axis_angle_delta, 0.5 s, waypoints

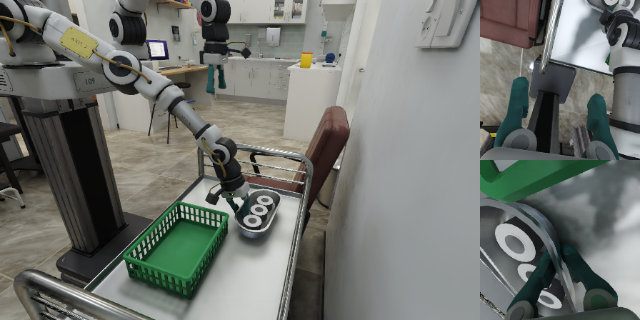R 619 -103 691, 32 -3 -95, -94 8 -32, 2. L 480 38 1018, 0 0 -100, 0 -100 0, 72. Camera 782 -628 1129, -28 85 -44, 94 33 3

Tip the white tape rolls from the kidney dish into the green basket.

right position: 0.9 0.8 6.2; rotation: 0.01 -0.32 0.95 0.9; gripper: 0.0
left position: 0.0 0.0 0.0
